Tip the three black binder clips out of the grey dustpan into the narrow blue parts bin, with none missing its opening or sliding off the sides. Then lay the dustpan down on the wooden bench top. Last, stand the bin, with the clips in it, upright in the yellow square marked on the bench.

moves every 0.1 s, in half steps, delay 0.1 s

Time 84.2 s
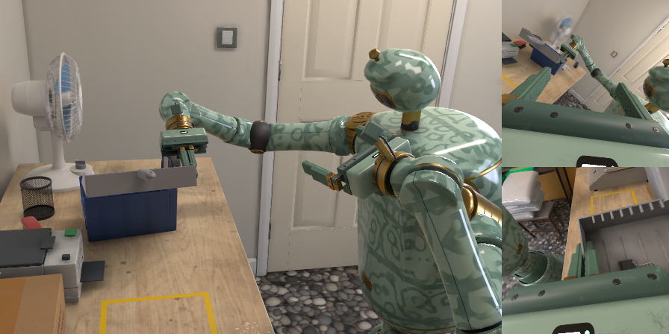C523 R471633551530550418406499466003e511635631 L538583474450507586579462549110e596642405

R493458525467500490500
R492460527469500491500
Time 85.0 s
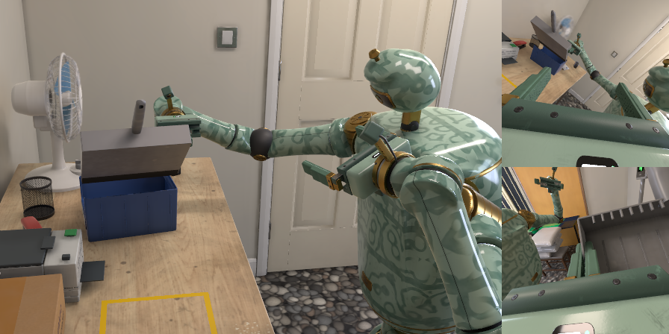C523 R467616563534502406406499466003e514640632 L538583474450507586579462549110e596642405

R487468542469498491500
R487470542467500490500
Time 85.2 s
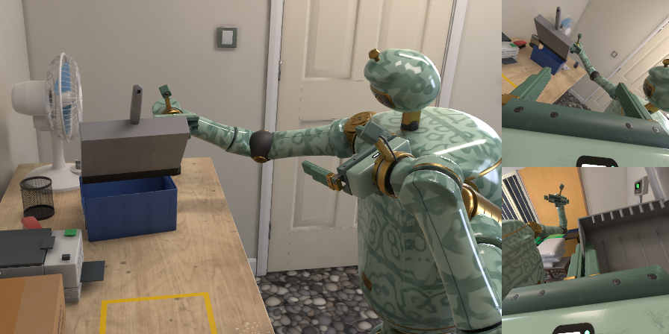C523 R465613568534490406406500466003e514641632 L538583474450507586579462549110e596642405

R487476544467500490500
R486478546467500490500
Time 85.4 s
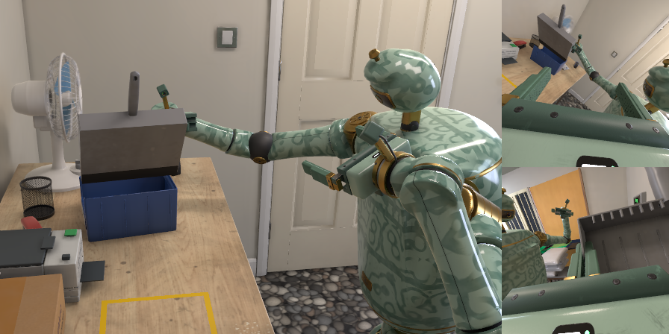C523 R463610572533478408406500466003e514643631 L538583474450507586579462549110e596642405

R484480545469500491500
R487484544471500491500
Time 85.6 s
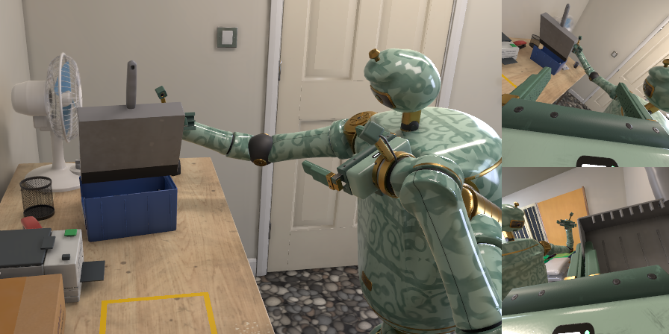C523 R462608577532466412406500466003e514644630 L538583474450507586579462549110e596642405

R490488534477500493500
R495492524483498495500
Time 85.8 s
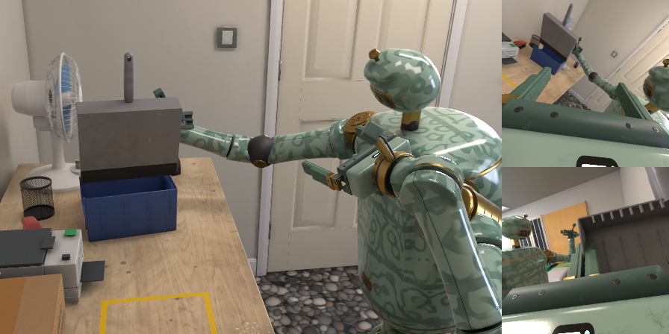C523 R460606582530456416406500466003e514645630 L538583474450507586579462549110e596642405

R498494512
hold
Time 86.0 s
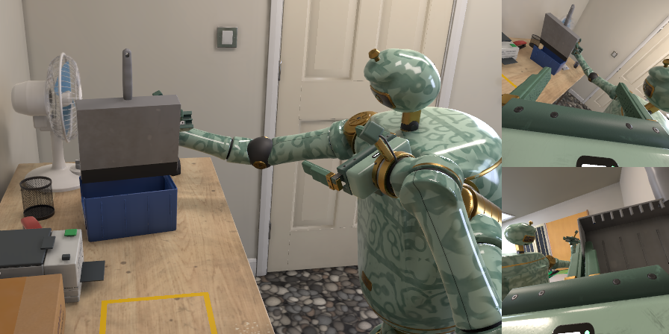C523 R459606585529450419406500466003e514645629 L538583474450507586579462549110e596642405

hold
hold
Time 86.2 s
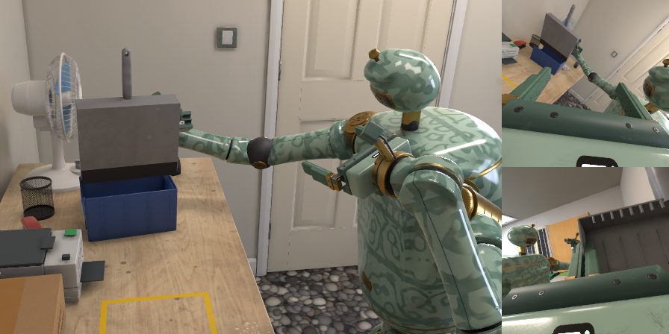C523 R458606585530449419406500465003e514645629 L538583474450507586579462549110e596642405

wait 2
R504496499
hold
R504498499498500501500
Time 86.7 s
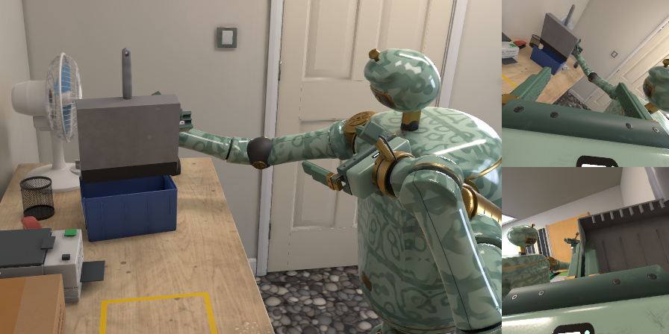C523 R459606585530449419406500466003e514645629 L538583474450507586579462549110e596642405

hold
hold
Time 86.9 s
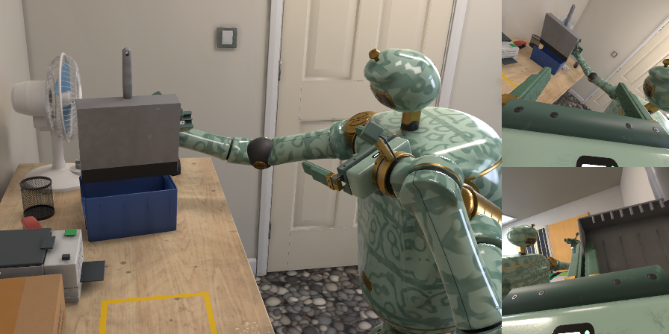C523 R459606585529449419406500466003e514646629 L538583474450507586579462549110e596642405

R505498489505500506500
R511500478512502508500
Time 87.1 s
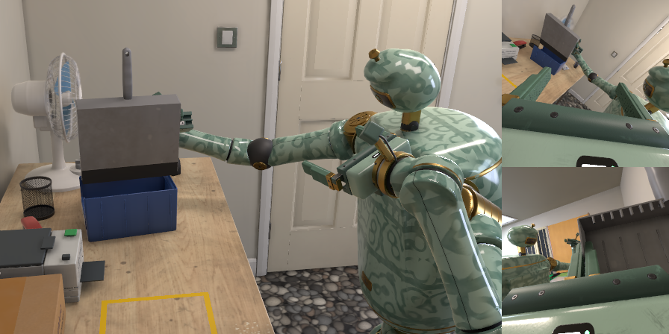C523 R459606585529449419406500466003e514646629 L538583474450507586579462549110e596642405

R517502463522502511500
R520508454530500513500
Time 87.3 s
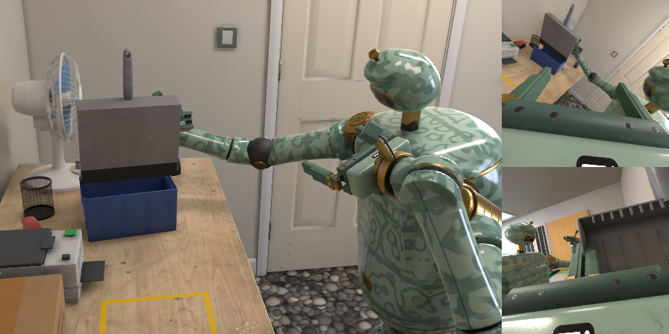C523 R460606582530455416406500466003e514645630 L538583474450506586579462549110e596642405

R522510448535500517500
R520514448535502517500
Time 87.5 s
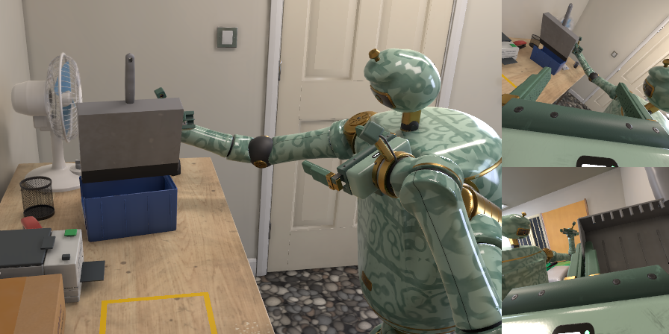C523 R461607578532463413406500466003e514644630 L538583474450507586579462549110e596642405

R521516450535502515500
R523520451535500515500
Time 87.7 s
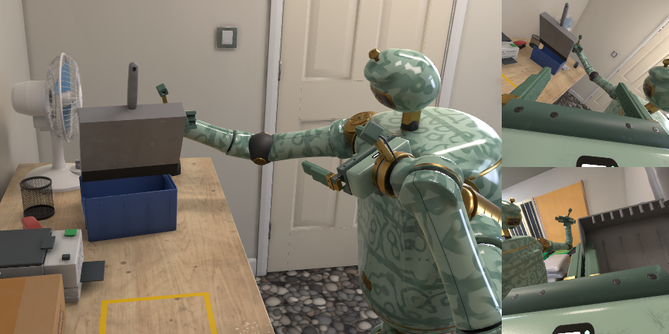C523 R463609572533477408406499466003e514643631 L538583474450506586579462549110e596642405

R529524450535500515500
R536528448535502515500
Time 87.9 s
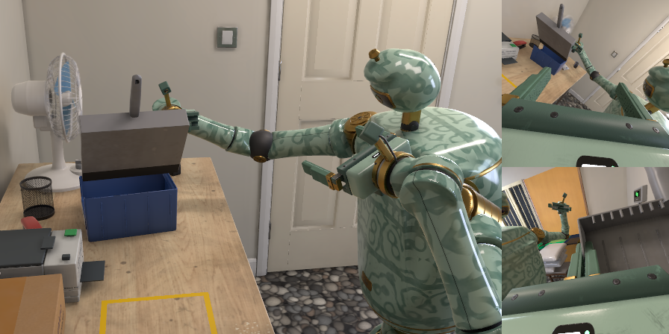C523 R466611567534491406406500466003e514641632 L538583474450506586579462549110e596642405

R548534445535504515500
R558538444535504515500
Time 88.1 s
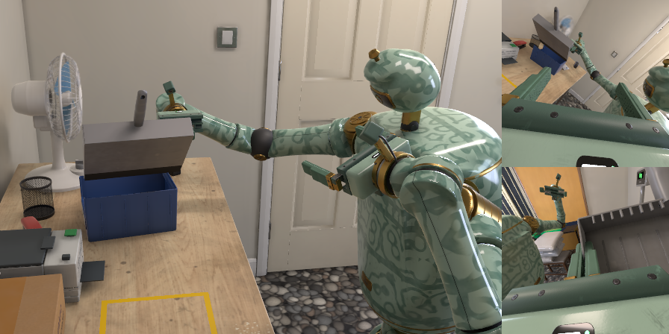C523 R470614561533505406406500467003e514640634 L538583474450506586579462549110e596642405

R567540445536504513500e511510514
R571542444536506513500
